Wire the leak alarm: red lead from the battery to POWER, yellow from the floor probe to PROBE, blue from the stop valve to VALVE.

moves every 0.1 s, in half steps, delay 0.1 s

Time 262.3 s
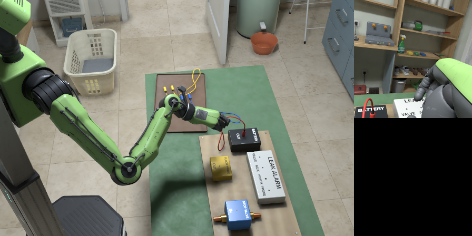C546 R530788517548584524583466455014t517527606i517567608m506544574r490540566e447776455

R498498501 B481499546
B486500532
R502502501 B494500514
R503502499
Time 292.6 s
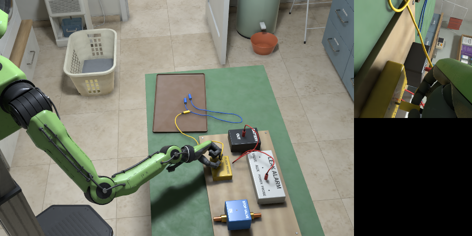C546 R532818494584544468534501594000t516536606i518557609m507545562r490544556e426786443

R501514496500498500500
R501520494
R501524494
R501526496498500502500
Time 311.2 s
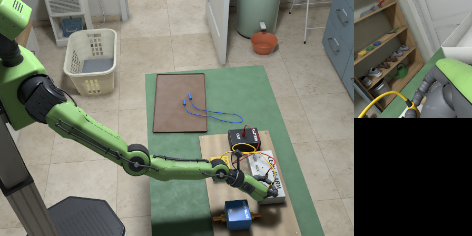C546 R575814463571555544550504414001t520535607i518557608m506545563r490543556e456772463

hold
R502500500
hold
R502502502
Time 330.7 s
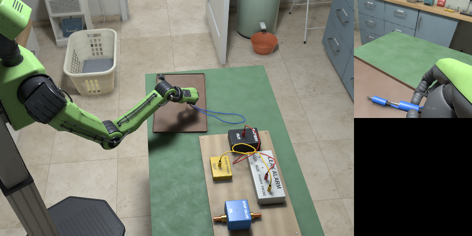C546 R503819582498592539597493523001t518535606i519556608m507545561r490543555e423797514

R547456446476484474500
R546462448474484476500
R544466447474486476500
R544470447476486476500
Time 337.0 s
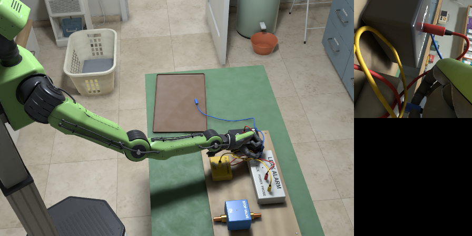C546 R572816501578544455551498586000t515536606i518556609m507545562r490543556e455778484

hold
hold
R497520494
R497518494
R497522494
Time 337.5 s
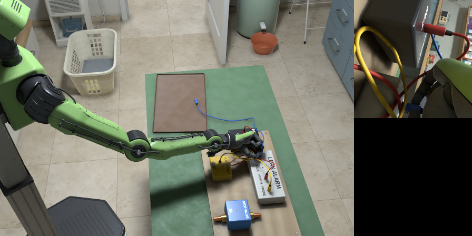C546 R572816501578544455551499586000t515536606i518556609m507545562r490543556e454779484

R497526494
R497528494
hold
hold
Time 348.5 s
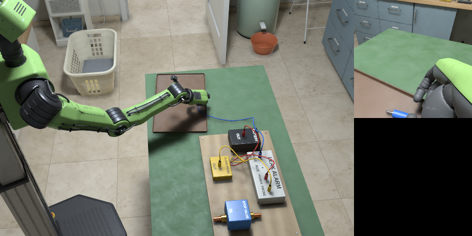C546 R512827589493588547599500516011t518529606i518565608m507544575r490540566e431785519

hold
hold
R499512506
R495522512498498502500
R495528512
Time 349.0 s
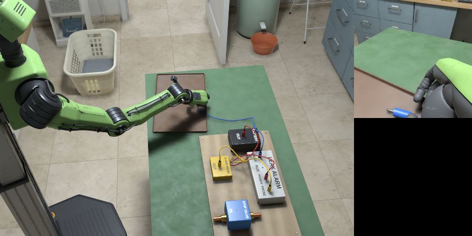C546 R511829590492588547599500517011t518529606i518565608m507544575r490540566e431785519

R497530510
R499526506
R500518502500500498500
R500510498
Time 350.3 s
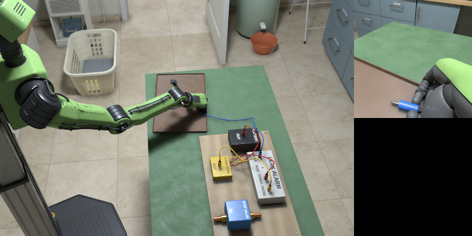C546 R511835592492588547598500517002t518534606i519558608m507544575r490540566e432783521

Rt501509495i502490494m500500497r500500498
Rt502517490i503484489r500500497
Rt502519489i503483488m500500497r500500497
Rt502520489i503481488m500500497r500500497
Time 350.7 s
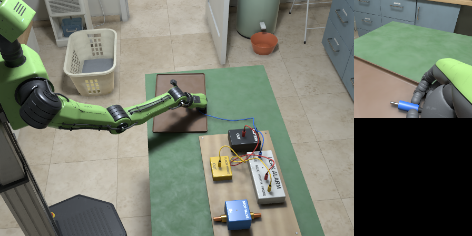C546 R511835592492588547598500517000t518535605i520556607m507544572r490540564e432783521

Rt502520488m500500497r500500497
Ri504481487m500500497r500500497
Rm500500497r500500497
hold
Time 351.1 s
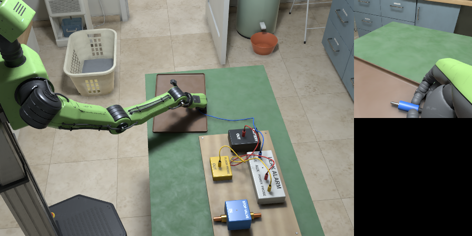C546 R511835592492588547598500518000t518535606i519556607m507544568r490540560e432783521

Rt503520487m500500497r500501497
hold
Rm500500497
Rm500501498r500501499
R500502500
R500492496
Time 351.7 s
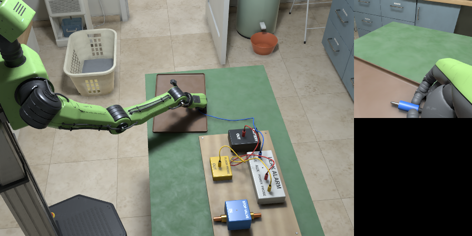C546 R511835592492588547598500518000t518535606i519556608m507544564r490542557e432783521

R501478492
R502462482t502516490i504484489m500500499r500501499
R505452469498502498500t501512493i502487492m500501498
R508448451496502496500t501509496i502491495
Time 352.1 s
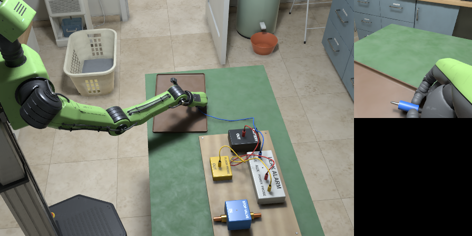C546 R511830590492588547599500517000t518535606i519556608m507545563r490543556e431784520

R513446437492500495500t501511494i502488493
R516450422487500491500t502514492i501486491m500500501
R517450416485498487500t503516491i503485490
R517454410483498485500t503518489i504483489m500499501
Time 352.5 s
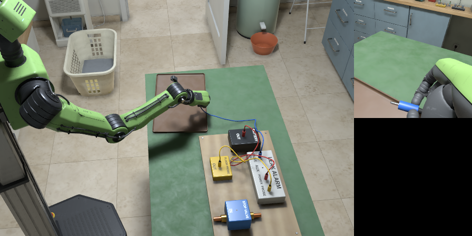C546 R514819576497591541599496516001t518535606i519556608m507546562r490543555e429789513

R516456408481498486500t503520488i504482487
R518460406477496486500t503521487i505481486
R518464406475494484500
R518468406474494482500
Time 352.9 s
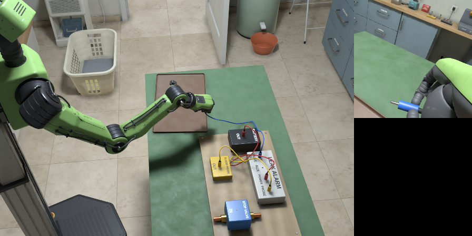C546 R518809556507596528597488520000t518535606i519556608m507545563r490543555e431793503

R520468406472494482500
R519470410470492482500t502517490i503484490
R517474412468492483500t502512493i503488493m500501499r500501499
R517478414468492483500t502509495i502491495
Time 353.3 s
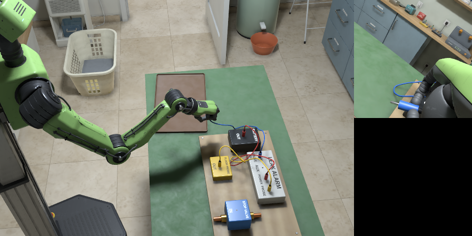C546 R522802535519598508594479528000t518535606i519556608m507545563r490543555e433794492

R517478416468492483500t501509495
R515480418469492485500r500499501
R515482420469492485500
R516484422469492487500
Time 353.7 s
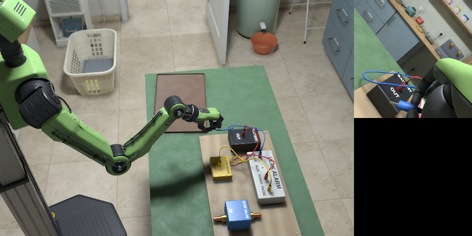C546 R526798516532594487589476539001t518535606i520556608m507546562r490544555e435794480

R516486422467492487500
R516486422467492487500
R514488423467492487500
R514488423467492487500m500499501
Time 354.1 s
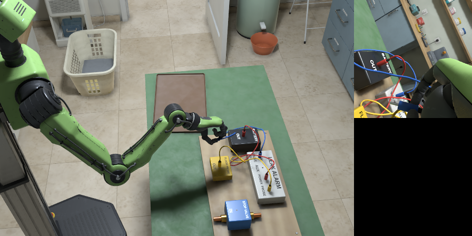C546 R531794496544583465583478552001t518535606i520556608m507546562r490543556e435792464

R513490421467494489500
R515492418467494489500
R517494416467494489500
R517496410467494489500
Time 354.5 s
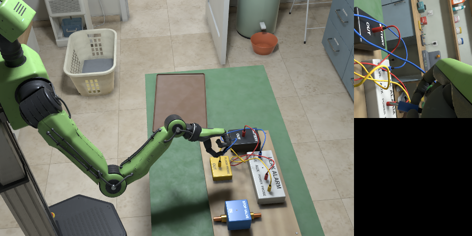C546 R534791480552570450578484560001t518535606i520556608m507545563r490543556e434790454

R518500406467494489500t501511495i501489494
R518506402469494491500
R518510402473496492500
R517518410483498493500
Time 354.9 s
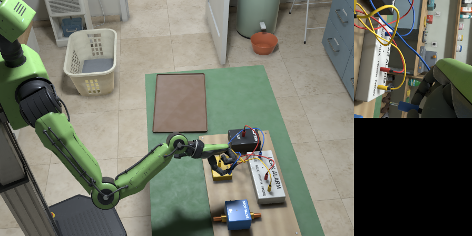C546 R539791457560549437574495567001t517535606i519556608m507545563r490543556e430782434

R516526422
R511534441
R508538457
R506536475
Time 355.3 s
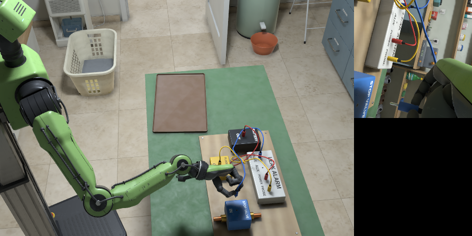C546 R541797442561545435574497567001t517535606i519556608m507545563r490543556e428778428

R503532488500500502500
R500518496
R500504500500500500500
hold
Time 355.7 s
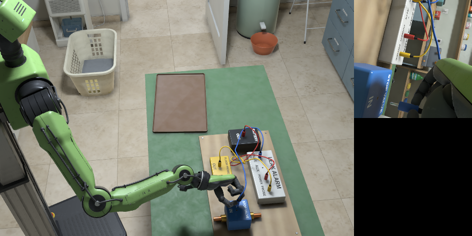C546 R542803439561546435574497568001t517535606i519556608m507545563r490543556e427779428

R498500502
hold
hold
R500500500
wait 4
R500508502500498500500
R502516502500496500500
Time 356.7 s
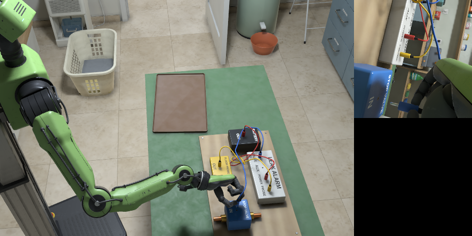C546 R542803439561546435574497568001t517535606i519556608m507545563r490543556e427779428

R502518502500496500500
R500514502
R500510502500498500500
R500508500500498500500
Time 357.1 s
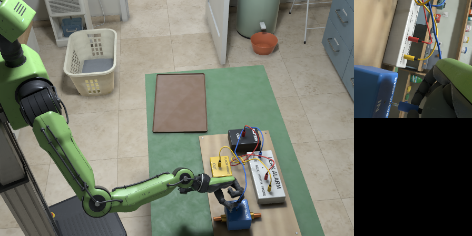C546 R543806439563546437572497569001t517535606i519556608m507545563r490543556e427780429

R500508500
R498508500500498500500
R498506500
R500506500500498500500
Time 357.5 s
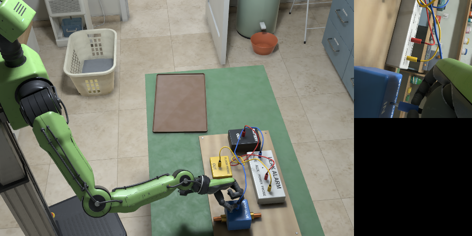C546 R543808439564546438571497571001t517535606i519556608m507545563r490543556e426781429

R498508500
R496508498500498500500
R498508498t502513493i502487492
Rt502515492i503485491
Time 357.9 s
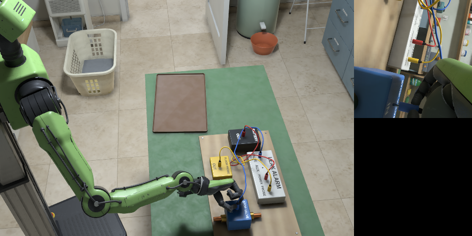C546 R542809439565546439570497572001t517535606i519556608m507545563r490543556e426781429

Rt503517490i503483489
Rt503519488i502481487
Rt504522486i504479485
R500506494
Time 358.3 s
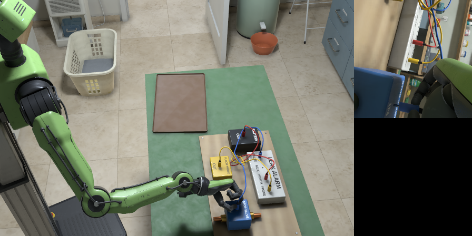C546 R542810439565546439570497572000t516535606i519556608m507545563r490543556e426781429

R499508492
R499514492t504522486i505479484
R499520492500498502500
R500522494
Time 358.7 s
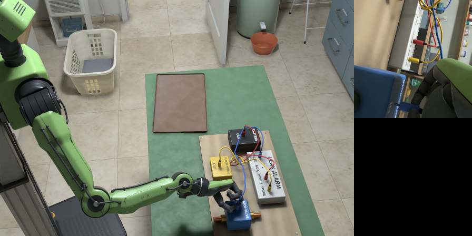C546 R542810439565546439569497572000t516536606i518556608m507545563r490543556e425781429

R499526492500498502500
R499526492
hold
hold
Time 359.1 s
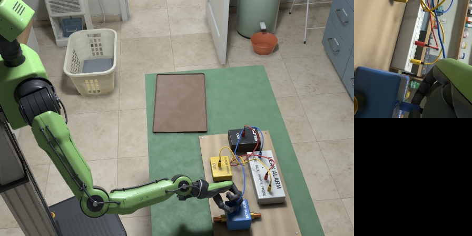C546 R542812439567545441568496573000t516536606i518556609m507545563r490543556e425781429

hold
R501508492
R501502492498504502500
R501498492
R500494494
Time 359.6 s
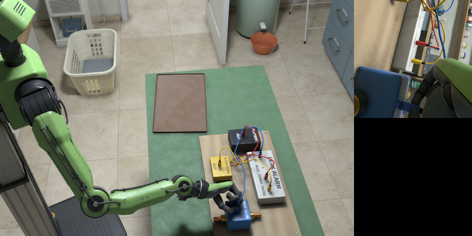C546 R542812439566546440569496573000t516536606i518556608m507545563r490543556e425781429

hold
R500496496500502500500
hold
hold
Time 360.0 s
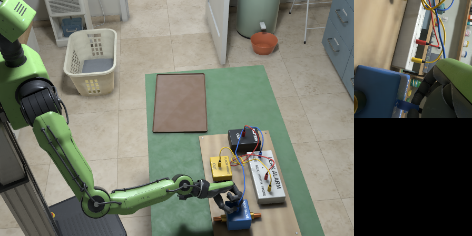C546 R543812438565546439569497572000t518536606i518556608m507545563r490543556e425781429

R498502496t502519488i504481487m500500501r500500501
R498506496498498500500t501510494i502492493m500499505r500498504
Rt500498499i499505498m500498508r500497507
Rt500492502i499510500m499500506r500499506
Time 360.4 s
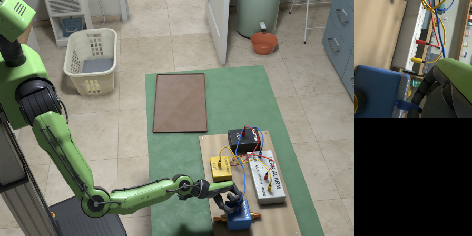C546 R542812438565546440569497572000t517536606i519557608m507544566r490542558e425781429

Rt500490503i499510501m499501504r500499507
Rt500492502i499508501m500501503r500500506
Rt500498499i500502500m500499504r500500503
Ri500499500m500499503r500500501
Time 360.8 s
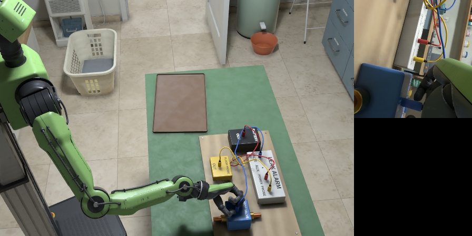C546 R542813438565546439569497572015t517527608i517568608m506544572r490540566e425781429

R496496504
R485488511
R471480518502498502500
R456474524502496502500
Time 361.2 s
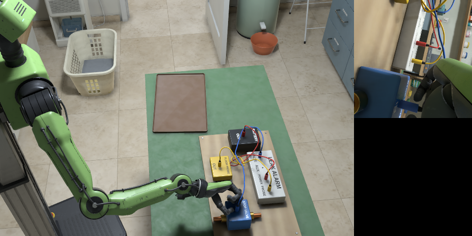C546 R539810440565546440569497573013t517527606i517567608m506543574r490540567e423780426

R440472527502496504500
R426468528511500507500
R418464529519502508500r500500499
R418456531523506508500
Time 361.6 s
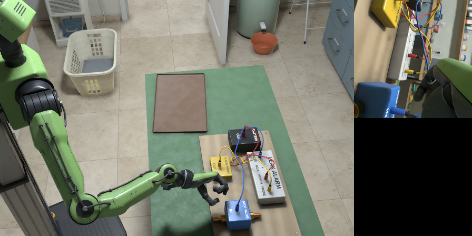C546 R527804445564552444568496573013t517527606i517567608m506543574r490540567e419773417

R430450528521512506500
R448444522514520501500
R463442513506524496500
R476446506501522494500
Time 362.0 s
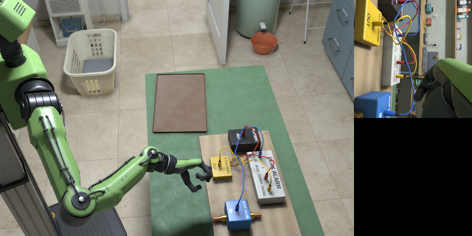C546 R513793451557560444575488565012t517527606i517567608m506543574r490540566e421752406

R484456501501516494500
R492478501
hold
hold
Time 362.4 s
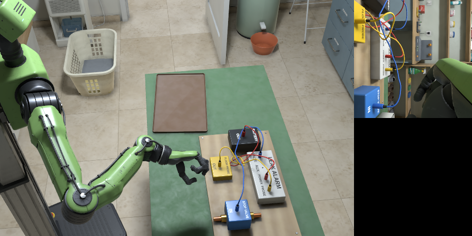C546 R510786451554559440580485558012t517527606i517567608m506543574r490540566e423748406

hold
hold
hold
hold
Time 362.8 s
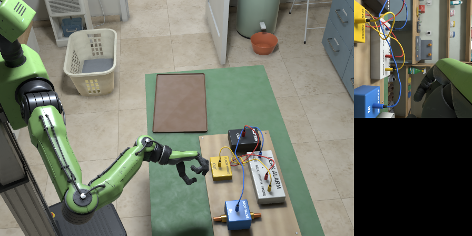C546 R510786451554559440580485558012t517527606i517567608m506543574r490540566e423748406

hold
hold
hold
hold
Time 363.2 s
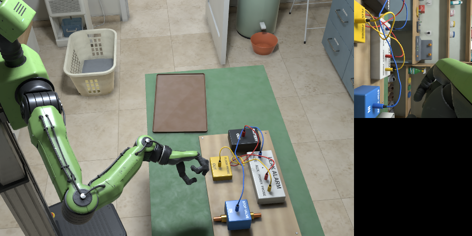C546 R510786451554559440580485558012t517527606i517567608m506543574r490540566e423748406

done
